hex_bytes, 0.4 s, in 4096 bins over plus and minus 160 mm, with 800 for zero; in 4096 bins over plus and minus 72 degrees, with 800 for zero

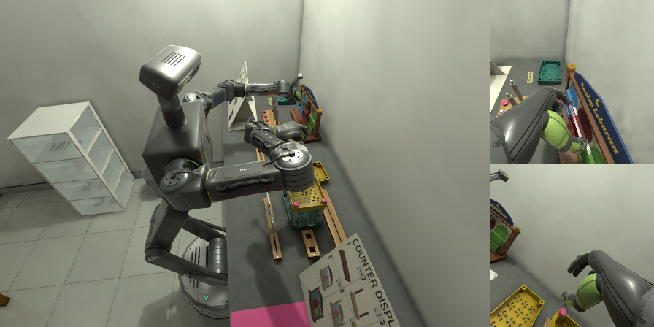R 161 639 784, 51 84 19, 79 -54 29, 39, tips 15 20 124, 23 74 125, 7 74 125, -10 40 66, -21 39 59. L 277 754 1271, 68 73 -1, 10 -11 -99, 47, tips 15 -4 124, 15 -87 125, 6 -45 64, -10 -42 57, -22 -42 52. Base. Camera 925, -6 69 72, 100 8 0

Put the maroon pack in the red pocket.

8008008008008008009708008008008008008008008008008008008008008008007B97E485082A7FB81DAA3800800800800800800800800800800800800800800800800800800
